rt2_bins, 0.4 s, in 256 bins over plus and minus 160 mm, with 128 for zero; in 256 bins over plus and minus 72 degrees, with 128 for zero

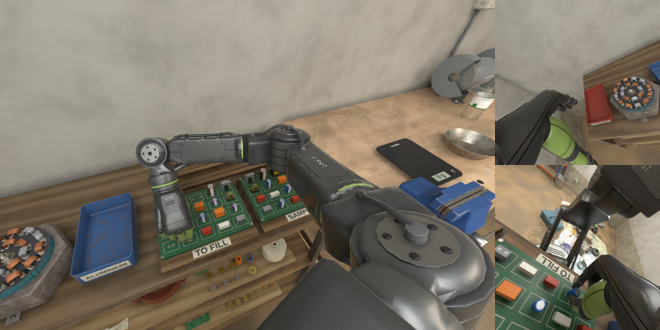R 395 -128 37, 0 -1 -100, -94 34 -1, 4, tips 15 33 124, 16 58 125, 6 45 63, -10 42 56, -22 42 51. L 461 372 329, 0 0 -100, -100 0 0, 96, tips 15 12 123, 21 -106 124, 4 -106 125, -13 -107 122, -28 -104 102. Base. Head -42 43. Camera 84 -53 544, 54 -48 -69, -66 -75 0

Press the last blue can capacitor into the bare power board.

0 128 127 124 131 128 131 255 131 145 119 132 112 117 128 128 128 128 129 128 128 128 128 128 128 128 128 128 128 0 128 128 128 128 128 128 128 128 128 128 128 128 128 128 128 128 128 128 128 128
